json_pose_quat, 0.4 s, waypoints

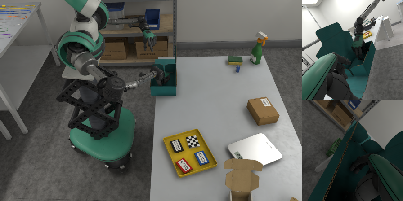R 475 -56 768, 14 0 -99, 10 100 2, 52, tips 15 13 124, 24 79 125, 6 80 125, -10 40 66, -22 39 60. L 378 215 865, 5 -46 -89, -48 77 -43, 71, tips 15 12 123, 15 -105 124, 6 -44 75, -10 -40 66, -22 -39 59. Base. Camera 534 -1371 1917, -8 71 -70, 100 5 -6
{"right": {"position": [0.475, -0.056, 0.768], "rotation": [0.070, 0.049, 0.996, 0.005], "gripper": 0.052, "thumb": [0.015, 0.013, 0.124], "index": [0.024, 0.079, 0.125], "middle": [0.006, 0.080, 0.125], "ring": [-0.010, 0.040, 0.066], "little": [-0.022, 0.039, 0.060]}, "left": {"position": [0.378, 0.215, 0.865], "rotation": [0.035, 0.248, -0.939, 0.236], "gripper": 0.071, "thumb": [0.015, 0.012, 0.123], "index": [0.015, -0.105, 0.124], "middle": [0.006, -0.044, 0.075], "ring": [-0.010, -0.040, 0.066], "little": [-0.022, -0.039, 0.059]}, "base": [0.000, 0.000, 0.000]}

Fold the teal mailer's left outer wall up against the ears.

{"right": {"position": [0.475, -0.057, 0.752], "rotation": [0.067, 0.051, 0.996, 0.001], "gripper": 0.051, "thumb": [0.018, 0.018, 0.124], "index": [0.024, 0.090, 0.126], "ring": [-0.010, 0.040, 0.067], "little": [-0.021, 0.039, 0.060]}, "left": {"position": [0.363, 0.256, 0.796], "rotation": [-0.039, 0.247, -0.914, 0.319], "index": [0.015, -0.106, 0.124], "little": [-0.021, -0.039, 0.059]}}
